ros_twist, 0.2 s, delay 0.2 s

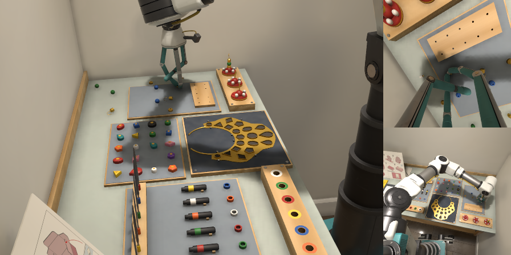R -500 -431 22, -3 8 -100, 41 -91 -9, 36, tips 0 53 154, 9 5 200, -9 5 200. Base. Camera 787 -716 658, -83 21 -53, 27 96 -4

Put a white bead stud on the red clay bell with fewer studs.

twist: {linear: {x: 0.000, y: 0.000, z: 0.000}, angular: {x: 0.00, y: 0.00, z: 0.00}}
gripper: {position: 0.040}
thumb: {thumb_x: 0.000, thumb_y: 0.000, thumb_z: 0.000}
index: {index_x: 0.000, index_y: 0.000, index_z: 0.000}
middle: {middle_x: 0.000, middle_y: 0.000, middle_z: 0.000}
cmd_vel: {linear: {x: 0.000, y: 0.000}, angular: {z: 0.00}}
